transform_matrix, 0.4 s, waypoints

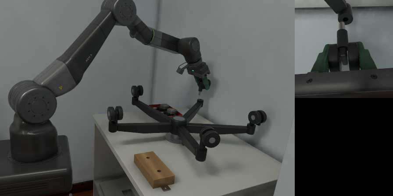R 816 187 179, 52 8 -85, -16 99 -1, 43. Base. Camera 129 -817 451, 35 89 -29, 94 -35 7
matrix: -0.839 -0.159 0.520 0.816 -0.139 0.987 0.078 0.187 -0.526 -0.007 -0.851 0.179; gripper: 0.043
base: 0.000 0.000 0.000

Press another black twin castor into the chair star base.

matrix: -0.835 -0.165 0.524 0.829 -0.142 0.986 0.084 0.196 -0.531 -0.004 -0.847 0.159; gripper: 0.033
